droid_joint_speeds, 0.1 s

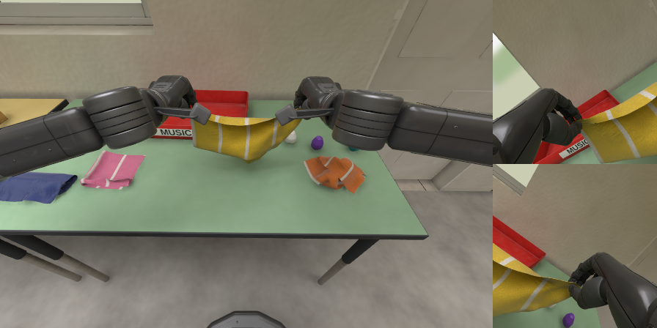R joints 106 47 -90 124 32 -74 84, 561 -128 242, 52 7 -85, 85 3 52, 0, tips 15 45 121, 21 56 125, 4 56 124, -13 53 122, -28 55 110. L joints 95 48 -77 123 30 -75 75, 565 135 242, 52 -8 -85, -85 5 -53, 0, tips 16 -42 122, 22 -56 125, 4 -55 124, -13 -52 121, -28 -54 109. Torso joints 207. Base. Head 0 40. Camera 141 0 512, 68 0 -74, 0 -100 0

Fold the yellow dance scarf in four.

[0.00, 0.00, 0.00, 0.00, 0.00, 0.00, 0.00, 1.00, 0.000, 0.000, 0.000, 0.000, 0.000, 0.000, 0.000, 0.000, 0.000, 0.000, 0.000, 0.000, 0.000, 0.000, 0.000, 0.00, 0.00, 0.00, 0.00, 0.00, 0.00, 0.00, 0.99, 0.000, 0.000, 0.000, 0.000, 0.000, 0.000, 0.000, 0.000, 0.000, 0.000, 0.000, 0.000, 0.000, 0.000, 0.000, 0.000, 0.000, 0.000, 0.00, 0.00, 0.00]
